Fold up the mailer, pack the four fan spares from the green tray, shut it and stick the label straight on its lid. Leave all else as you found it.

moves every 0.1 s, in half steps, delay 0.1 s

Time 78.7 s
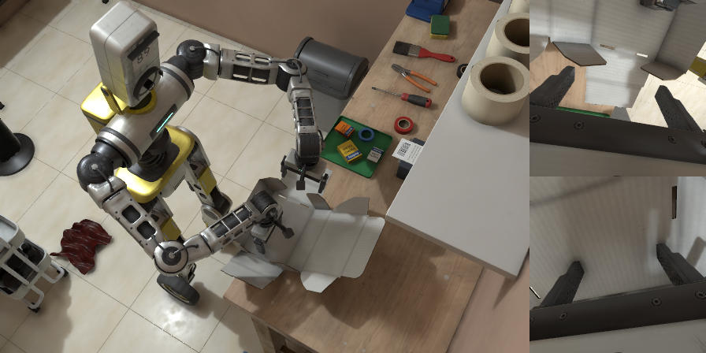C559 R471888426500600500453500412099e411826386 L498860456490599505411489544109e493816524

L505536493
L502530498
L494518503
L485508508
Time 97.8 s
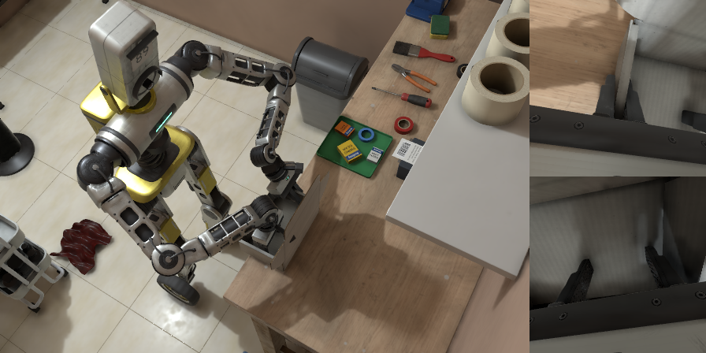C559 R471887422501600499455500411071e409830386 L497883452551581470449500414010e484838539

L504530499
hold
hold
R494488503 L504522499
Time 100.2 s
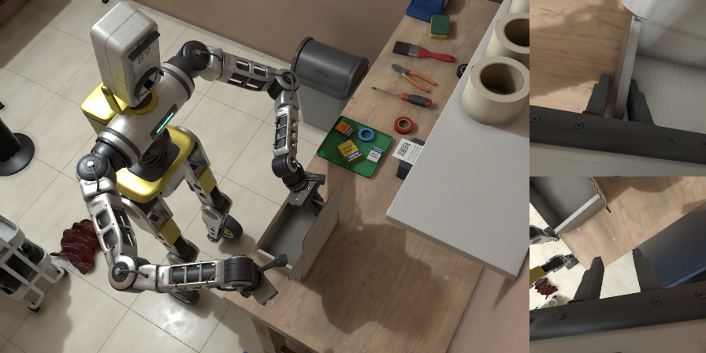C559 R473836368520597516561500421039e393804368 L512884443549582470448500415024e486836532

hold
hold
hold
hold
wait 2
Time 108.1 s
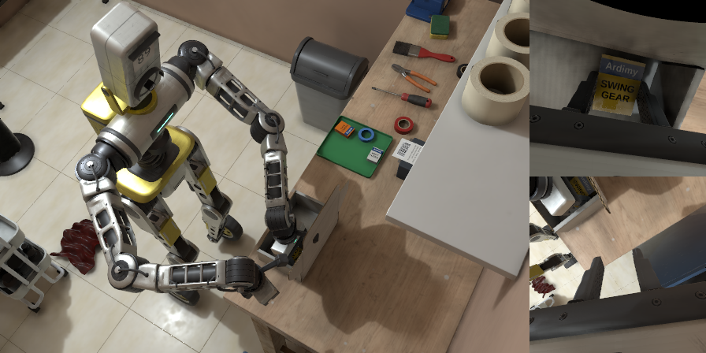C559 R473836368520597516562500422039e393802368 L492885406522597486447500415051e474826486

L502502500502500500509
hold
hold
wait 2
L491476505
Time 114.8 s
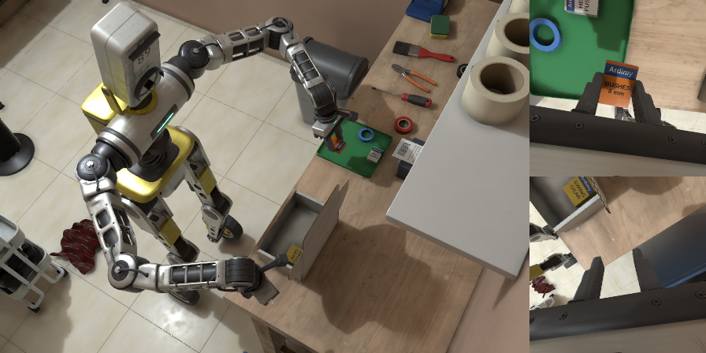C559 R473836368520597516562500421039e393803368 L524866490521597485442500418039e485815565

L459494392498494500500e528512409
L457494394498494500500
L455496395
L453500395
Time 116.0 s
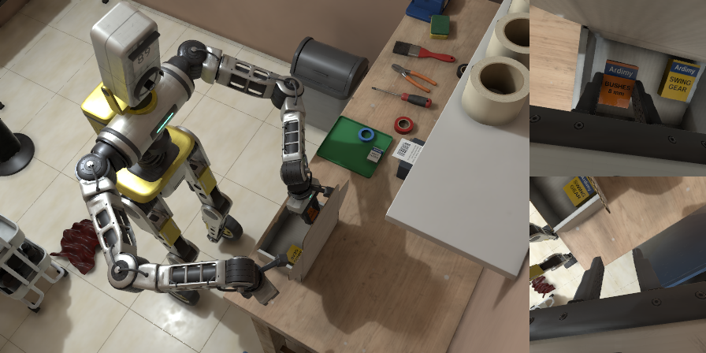C559 R473836368520597516562500421039e393802368 L505872432522597486447500415039e489823512

L517560490
L506542497500500500505
L500522500
L500506502500500500510
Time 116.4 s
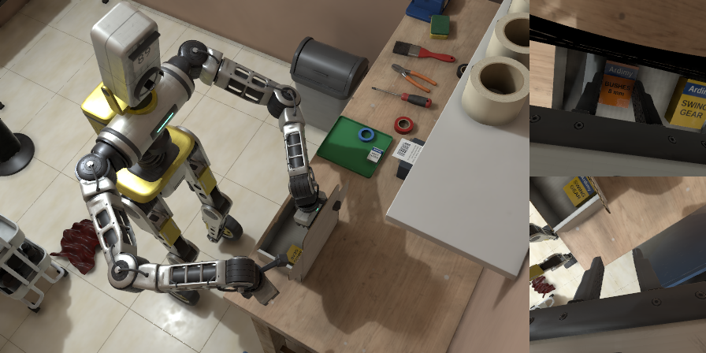C559 R473836368520597516562500421039e393802368 L509885430522597486447500415039e486828509

L502500502500500500509
hold
hold
L500500500
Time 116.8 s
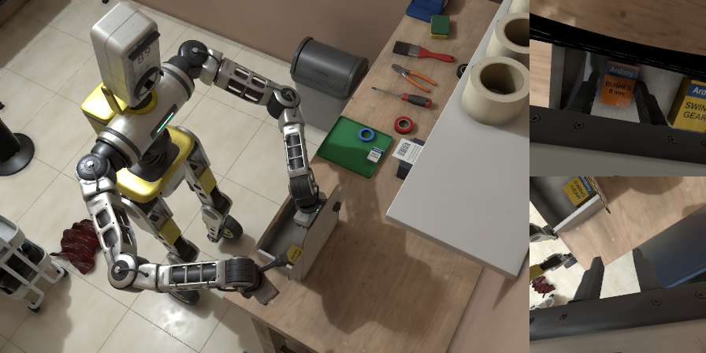C559 R473836368520597516562500422039e393802368 L509886430522597486447500415048e486828509

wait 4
L489476507
L478448513
L471424519
L469416524e519466525
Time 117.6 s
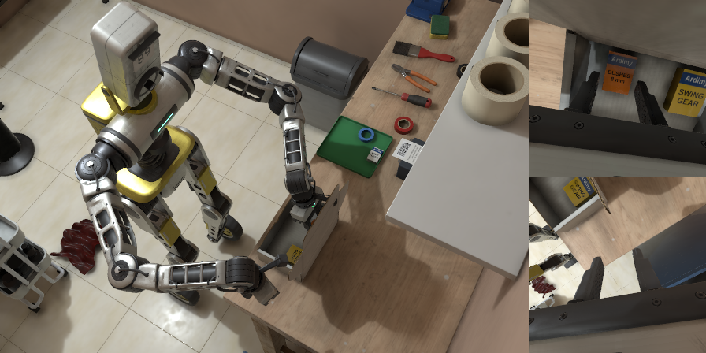C559 R473836368520597516562500422039e393802368 L506878432522597486447500415048e487826511

L480432532
L497456542
L518476563
L536490583
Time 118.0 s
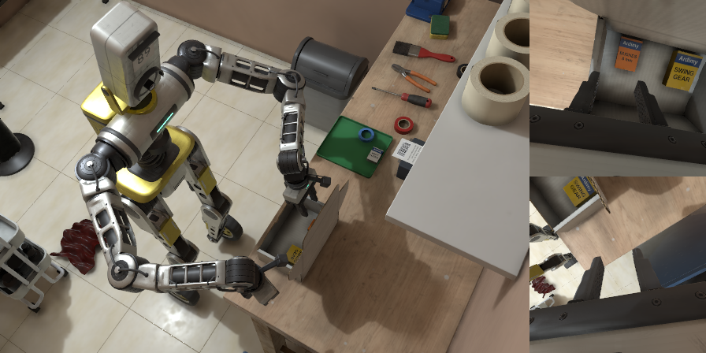C559 R473836368520597516562500422039e393802368 L503865440522597486447500415048e491821518

L546498597
L552502601500498500500
L555504604502488502500e494488592
L560504602501474504508e492482580
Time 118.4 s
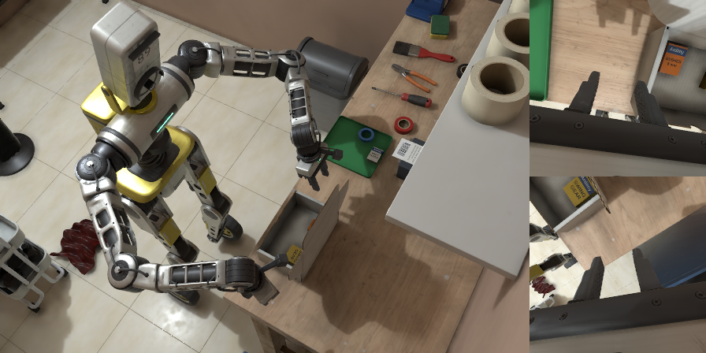C559 R473836368520597516562500422039e393802368 L513864462522597487449500414048e492820538

L566504601501448506500
L570506600503424506505
L572508598503414504500
L572508596504410501506
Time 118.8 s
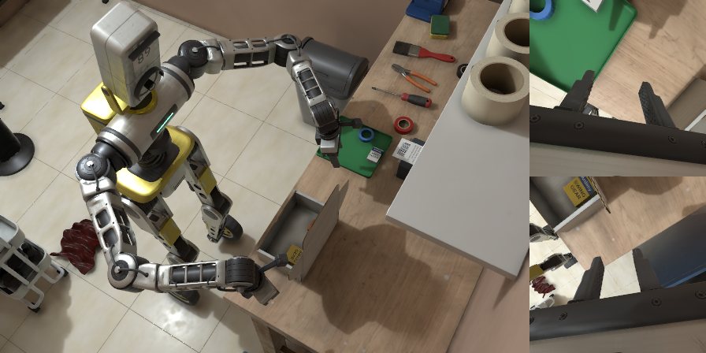C559 R473836368520597516562500421039e393802368 L528865484521598498492499400061e490817552

L572508596504412499500
L571506594503416494503
L559506578503430492500e502492502
L541504556503448494500
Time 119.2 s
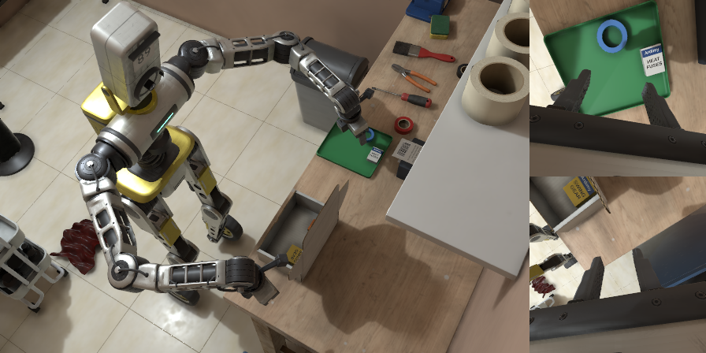C559 R473836368520597516562500421039e393802368 L544867505519597513555501416070e489817555

L523502529502474496500
hold
L500500498500500498500
hold
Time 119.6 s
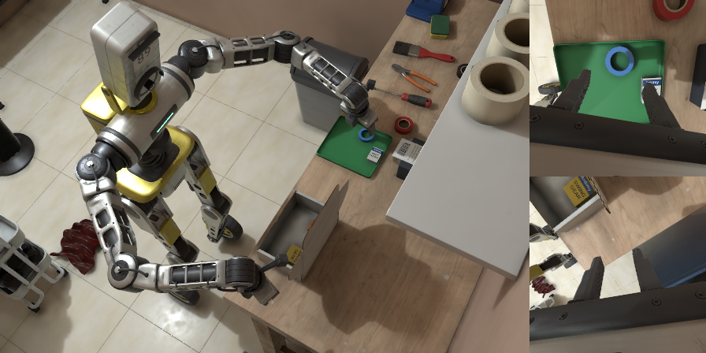C559 R473836368520597516562500421039e393802368 L548867511518597518568500427070e489816555

L500500500
L502502502
L509520507
L518542514
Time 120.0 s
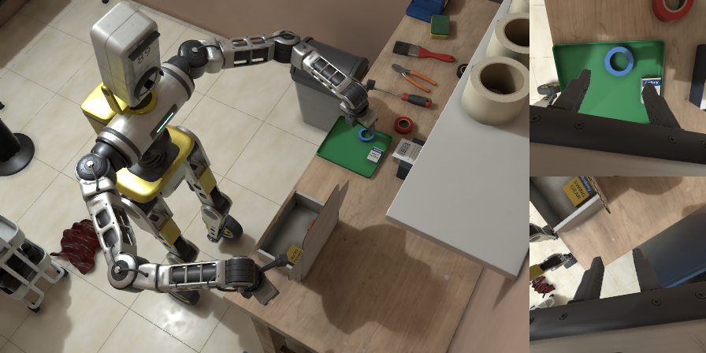C559 R473836368520597516562500421039e393802368 L549868511519597518568500427070e489816555

L522558517
L520562517
L513556512
L503546504
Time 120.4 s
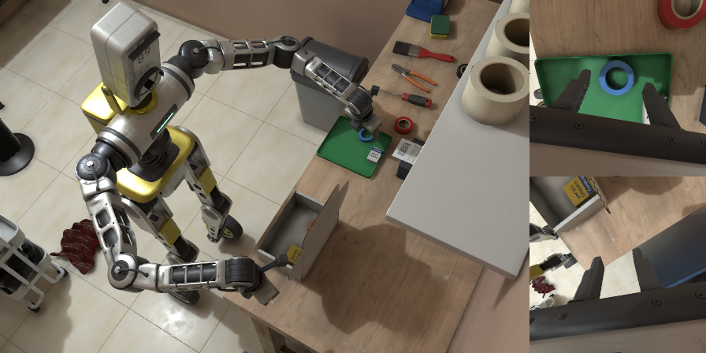C559 R473836368520597516562500421039e393802368 L553881515519597518568500427070e489820553

L500526500
hold
L500500500
L500500500500500500481
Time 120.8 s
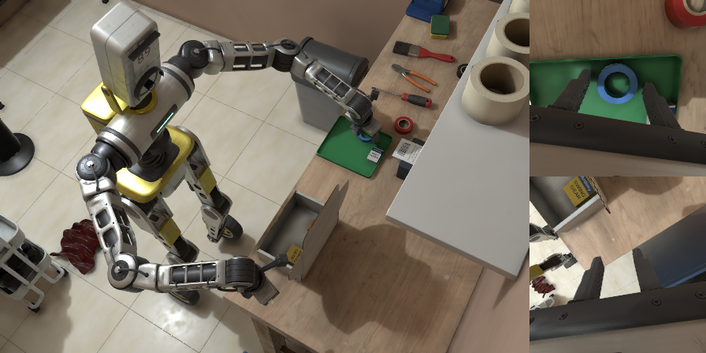C559 R473836368520597516562500421039e393802368 L553885515519597518568500427070e488823552

hold
hold
hold
L500500500500500500490
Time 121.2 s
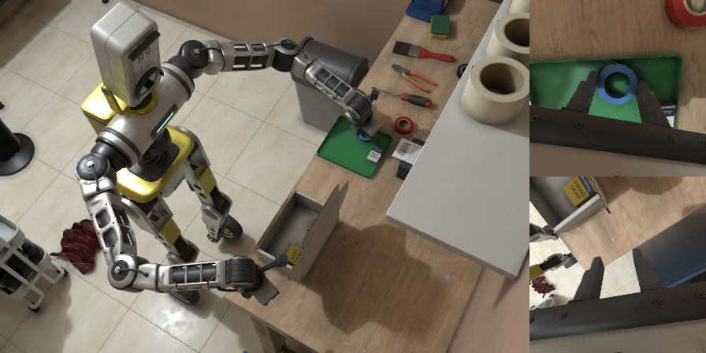C559 R473836368520597516562500421039e393802368 L553886515519597518568500427052e488823552

L500500500500500500490
L500500500500500500490
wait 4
L500474500
L500446498
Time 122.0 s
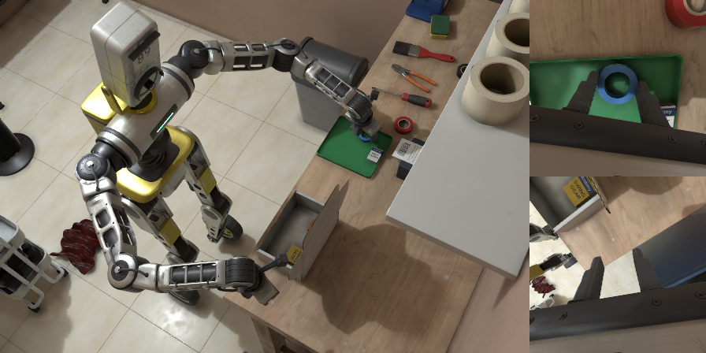C559 R473836368520597516562500421039e393802368 L553885515519597518568500427051e488823552

L495430495
L487432488500504500500e505474511
L477446471499522504500e503478508
L464466451499544506500e501486508
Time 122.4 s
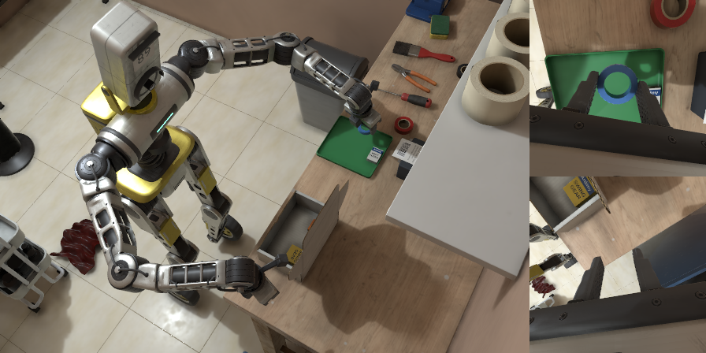C559 R473836368520597516562500422039e393802368 L551870513520597517565500424051e489818554

L446482431497562506500
L432490415497572506500
L427492410497574506500
L427494408498576502500
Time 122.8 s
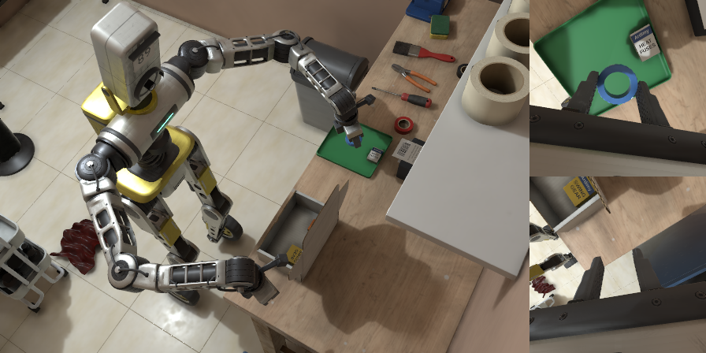C559 R473836368520597516562500422039e393803368 L538866496521598506522501403051e489817555

L427494406496576499500
L427492406498574498500e508502473
L430492404499568494500e511498459
L433494405499556494500
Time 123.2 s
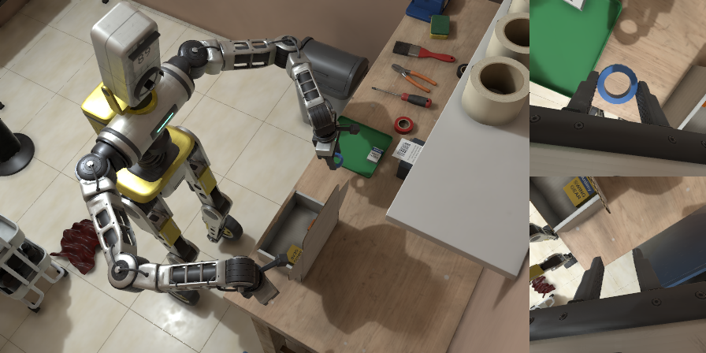C559 R473836368520597516562500422039e393802368 L522865475522597492465500406051e490818550

L440498404499532496500
L444498400
L446500398
L446500398
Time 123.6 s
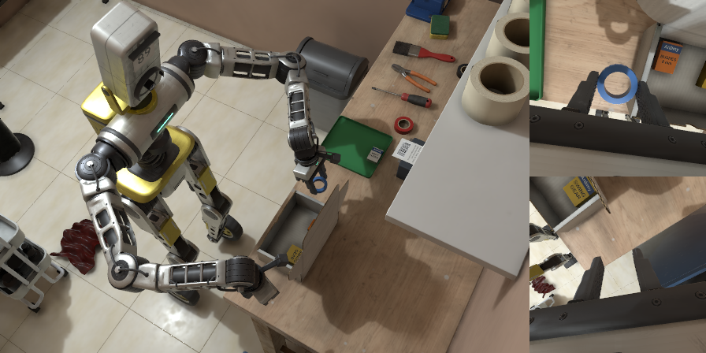C559 R473836368520597516562500421039e393802368 L509864453522597487447501415051e492820535

L446500398
L446500398e482496401
L446500398e476490402
L448500401
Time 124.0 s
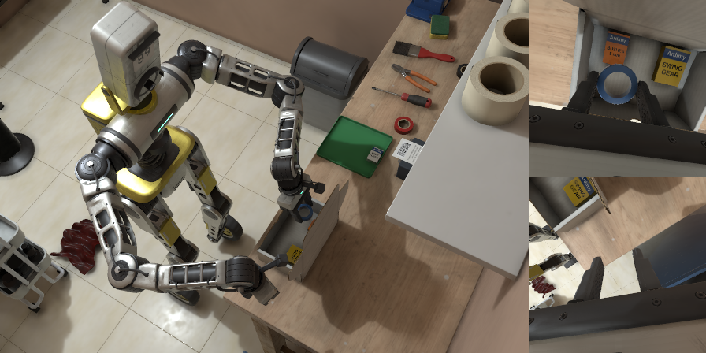C559 R473836368520597516562500421039e393802368 L497864431522597487447501415051e490821512

L455502412
L465508425
L487524444
L507540461
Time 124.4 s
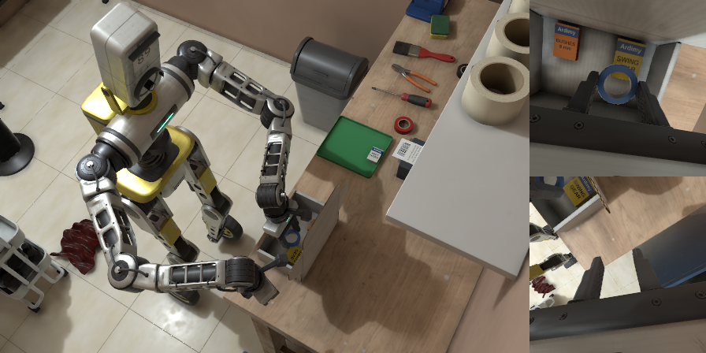C559 R473836368520597516562500421039e393803368 L488866412522597487447501415051e482819493

L521554474
L527560481
L517554490
L506540497498500500504
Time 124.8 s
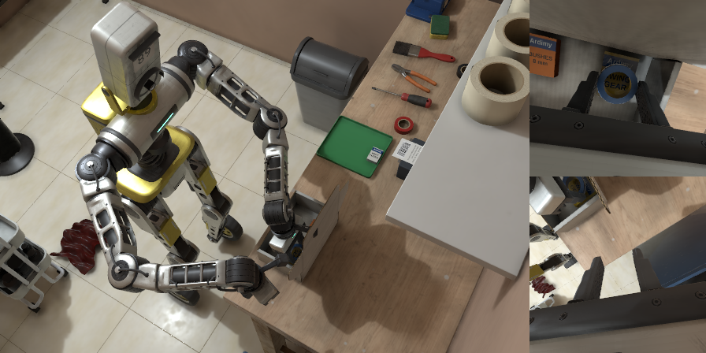C559 R473836368520597516562500421039e393803368 L492877407522597487447501415051e476822486

L502522500
L500506500500500500510
L500506500502500502509
hold
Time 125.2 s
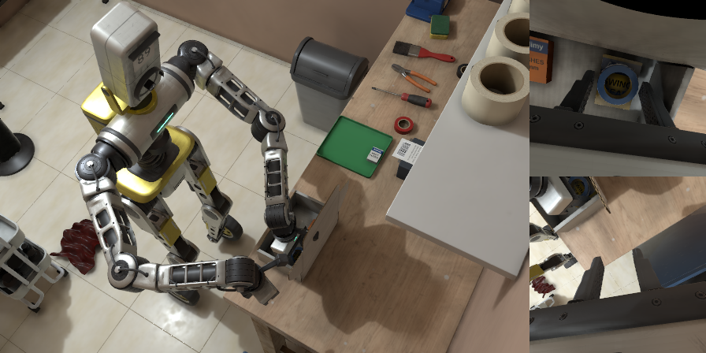C559 R473836368520597516562500422039e393803368 L492882406522597487447500415061e475825486

hold
hold
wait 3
L491474509
L480446516e524480521
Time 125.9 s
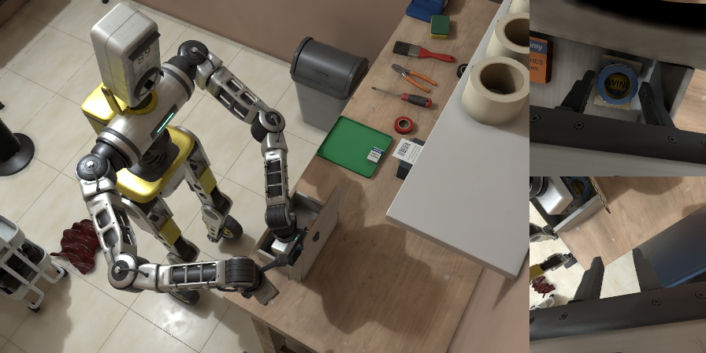C559 R473836368520597516562500421039e393803368 L492882406522597487447500415060e474825486

L475432523e527474524
L476432529500500500500
L495448542
L517470559
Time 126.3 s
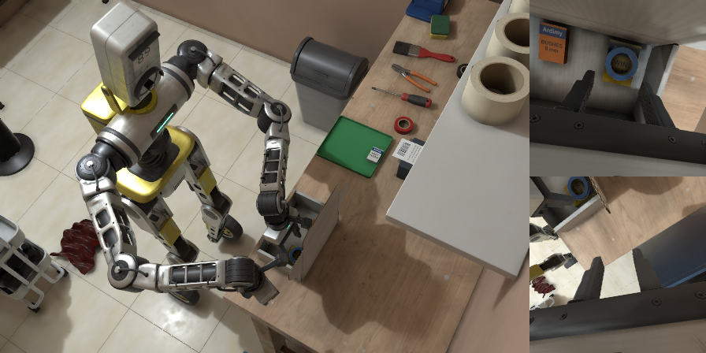C559 R473836368520597516562500422039e393802368 L487868411522597486447500415060e480820491

L536488581
L550498597
L559502606e535502605
L559502608e529496608
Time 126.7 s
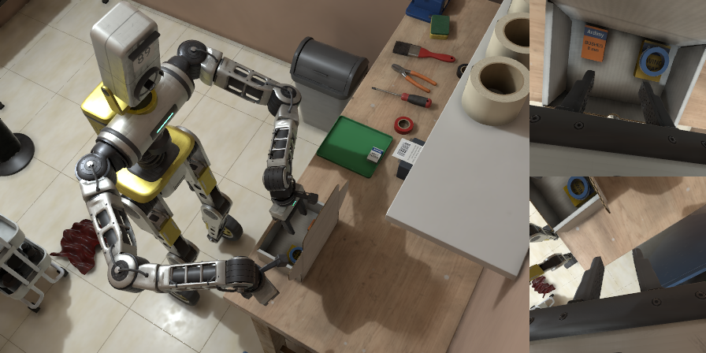C559 R473836368520597516562500422039e393802368 L494864428522597486447500415060e488821507

L557500606e518494609
L557500606
L561500605
L564502603
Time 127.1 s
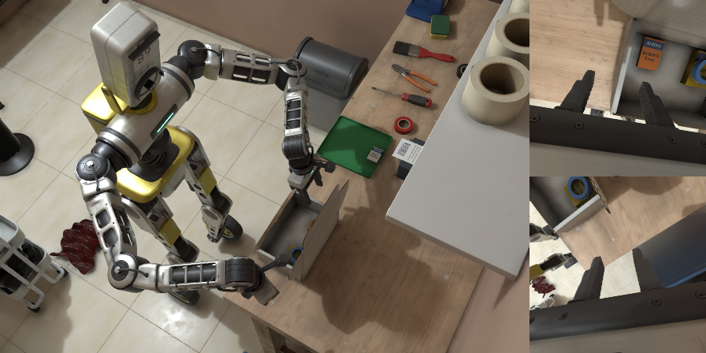C559 R473836368520597516562500422039e393802368 L508864452522597486447500415060e492820531

L570504598
L579506591500500500504
L588508584
L593508578502498500503e493482535
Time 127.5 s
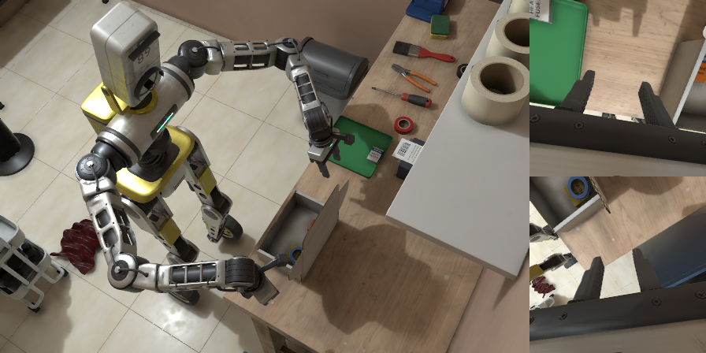C559 R473836368520597516562500422039e393802368 L523865474522597486447499415064e490818550

L593508576
L591508574
L577508562
L557506546
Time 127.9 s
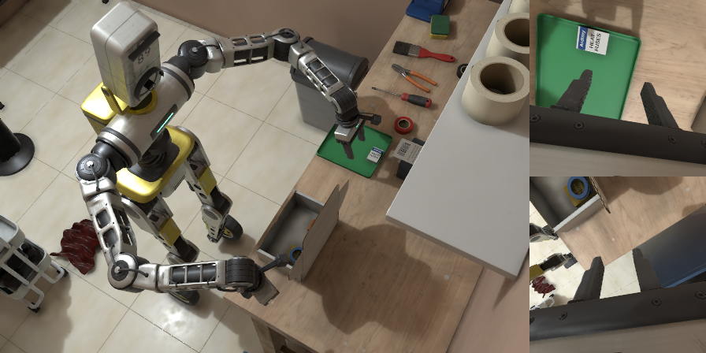C559 R473836368520597516562500421039e393802368 L544867491521597487448500415067e489815556

L529502524500500498500
L507500507500500498503
L500500500
hold
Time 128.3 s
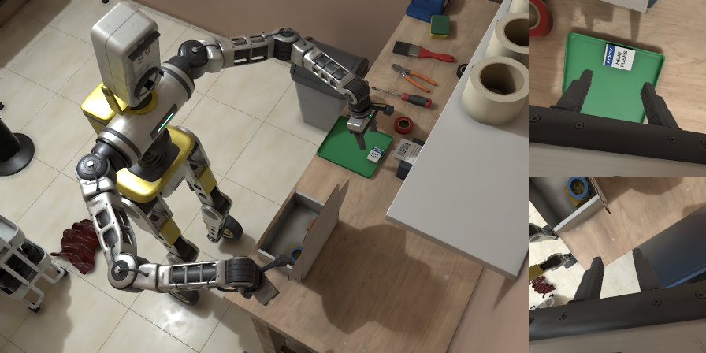C559 R473836368520597516562500421039e393802368 L552867498522597487448500415068e489815556

hold
hold
L513520492
L526544483
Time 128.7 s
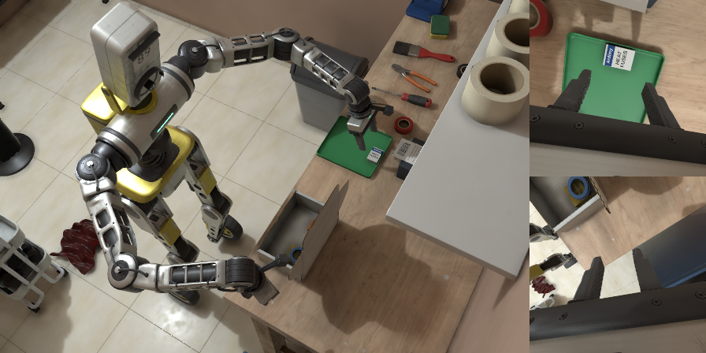C559 R473836368520597516562500422039e393802368 L552868497522597487448500415070e489815556

L529558481
L526560485
L515556492
L504548499
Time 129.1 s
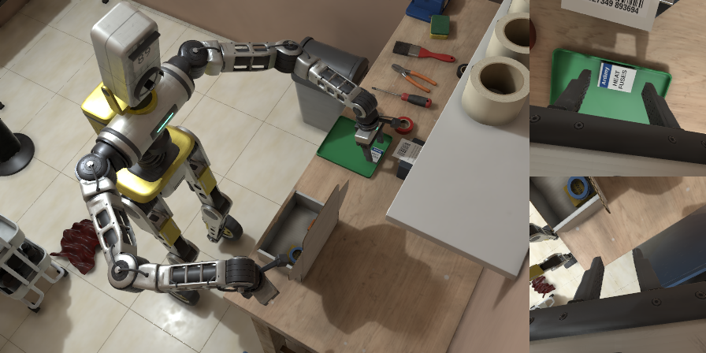C559 R473836368520597516562500421039e393802368 L558880494522597487448500415070e490820548

L500528500
L500508500
hold
L500500500500500500481
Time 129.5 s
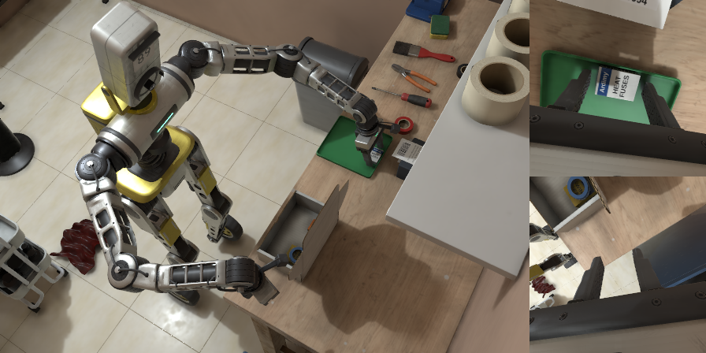C559 R473836368520597516562500422039e393802368 L558886494522597487448500415070e490823545

hold
L500500500
hold
L500500500500500500490
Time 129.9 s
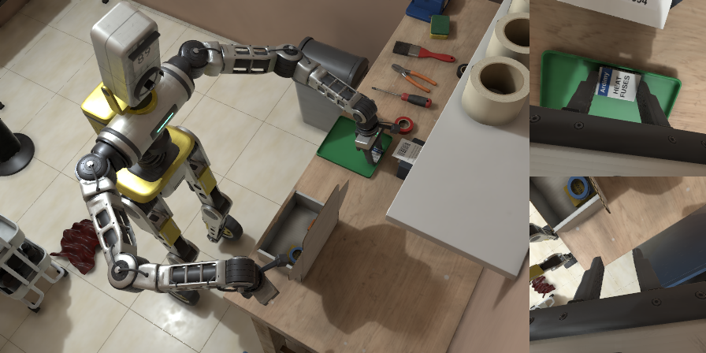C559 R473836368520597516562500421039e393802368 L558886494522597487448500415052e490823545

L500500500500500500490
L500500500500500500490
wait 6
L500472500
L500442500
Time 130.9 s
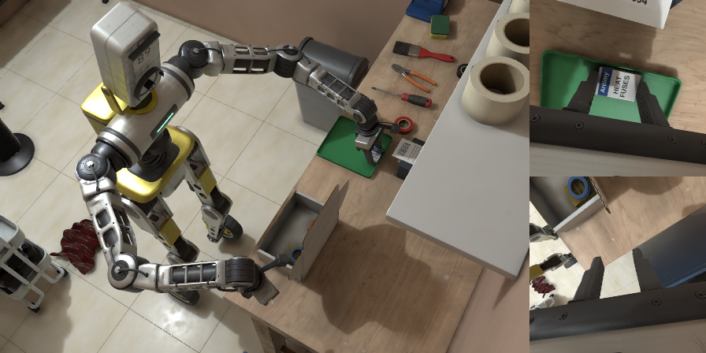C559 R473836368520597516562500421039e393802368 L558885494522597487448500415051e490823546

L492428497e506468517
L483430490e504470517
L464448479e500480518
L444468465
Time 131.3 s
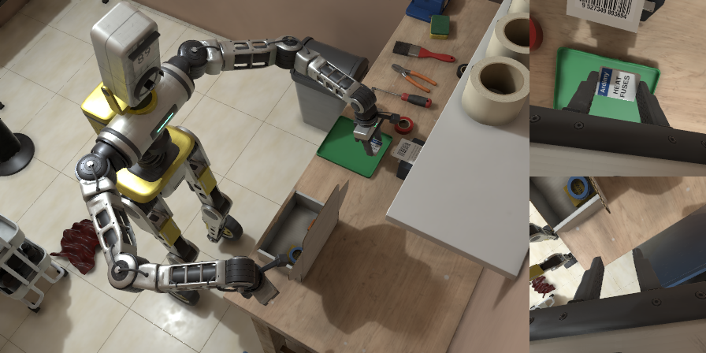C559 R473836368520597516562500421039e393803368 L555870492522597487448500415051e491817549

L421482452
L406488444
L399490441
L399492437
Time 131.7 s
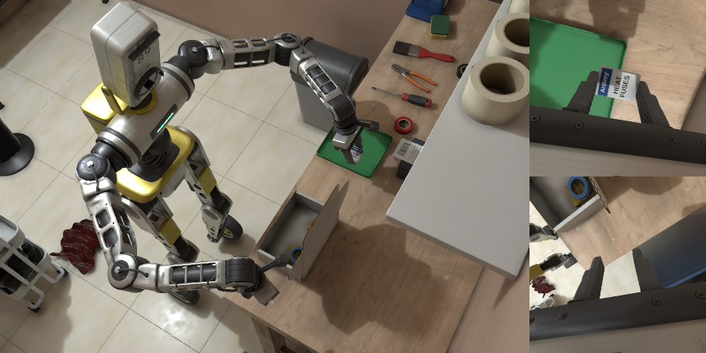C559 R473836368520597516562500422039e393802368 L537866481522597487448501415051e490816552

L402492431
L409494426e510506453
L420496415
L429498406500502500500
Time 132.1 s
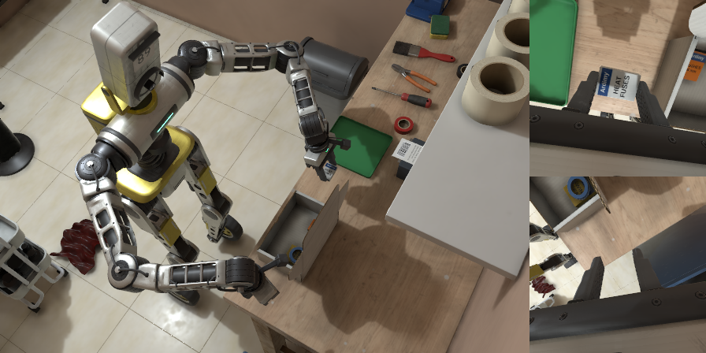C559 R473836368520597516562500422039e393803368 L516864465522597487448500415051e491818545

L436500401
L442500400
L451504413
L460512432
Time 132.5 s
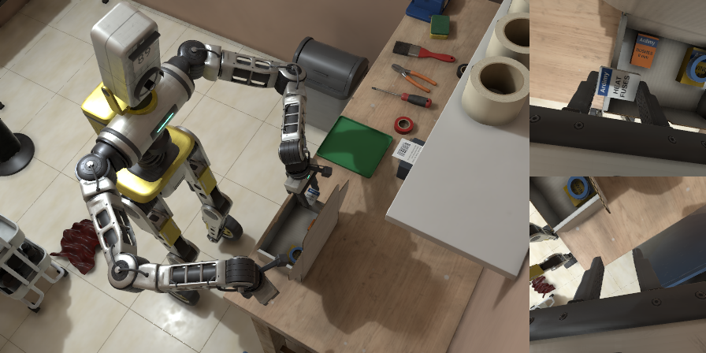C559 R473836368520597516562500421039e393803368 L502864444522597487447501415051e492821525

L475532459e489510462
L489552478e490518485
L495570491e488528497
L498578498
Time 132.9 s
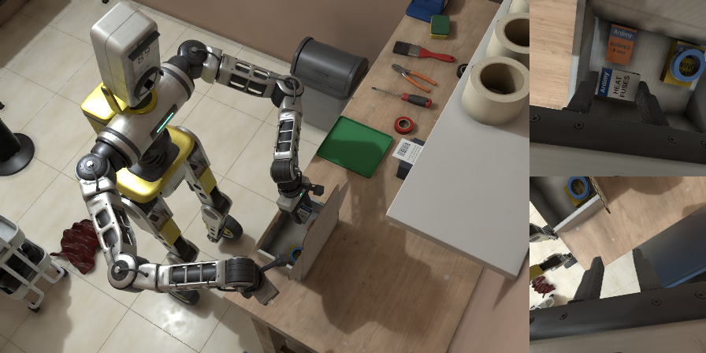C559 R473836368520597516562500422039e393802368 L497873435522597487447500415051e489824515

L500564500
L500544500498500500504
L500522500
L500506500500500500510
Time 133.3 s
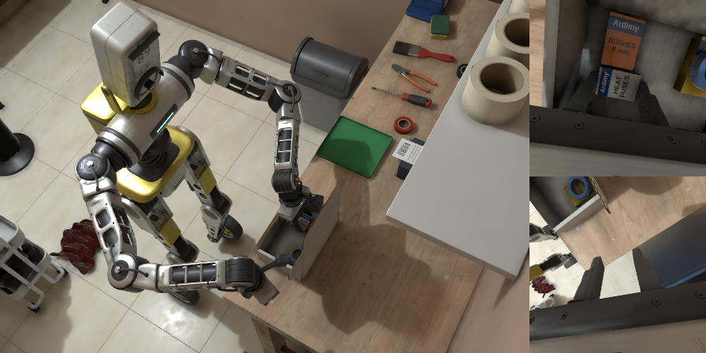C559 R473836368520597516562500422039e393802368 L497885435522597486447500415051e487830515

L502500500500500500509
hold
hold
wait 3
R504500502 L498474502
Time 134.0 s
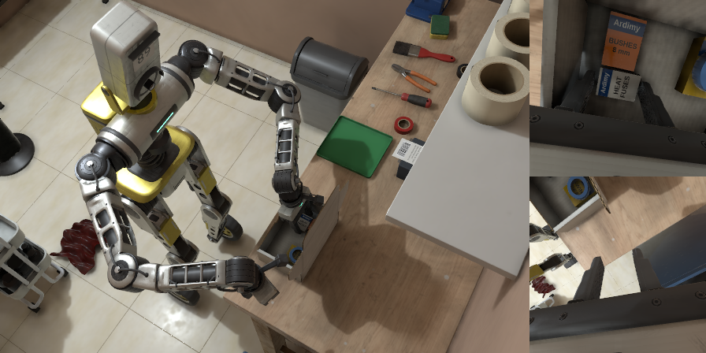C559 R473836368520597516562500421039e393802368 L497886435522597486447500415060e487830515

R505498505 L494446503
R509498507 L493420505
R515498510 L495404507502502500497e518456500
R518496514 L506406513504520502500e521450511
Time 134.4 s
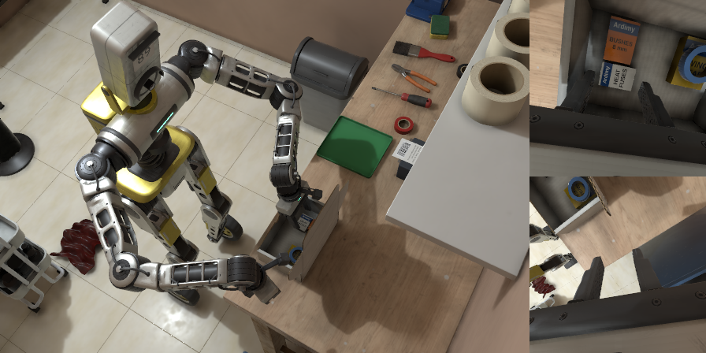C559 R474836369520597516562500422039e394802368 L496875436522596486447500415060e488826516

R520496517 L520416521505542505495
R524496521 L534426531505564505500
R525496523 L546430536503580504494
R525496525 L552430537501586504500
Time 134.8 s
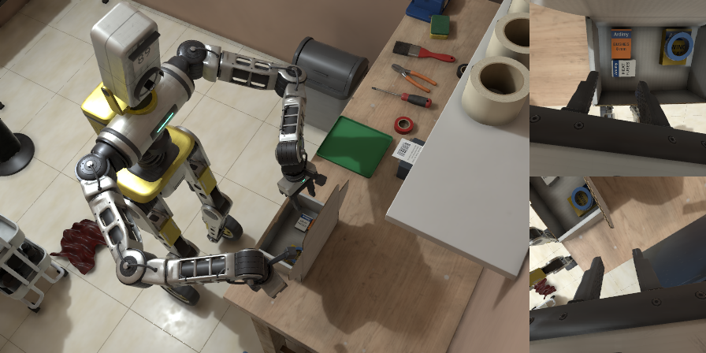C559 R479835372520597516562500422039e399802371 L500856440515597483424501435052e493816521

R523498525 L552432537498588502495
R519500525 L550436533496584499500
R515500524 L549444526494576499500
R512500520 L549462508494552499500
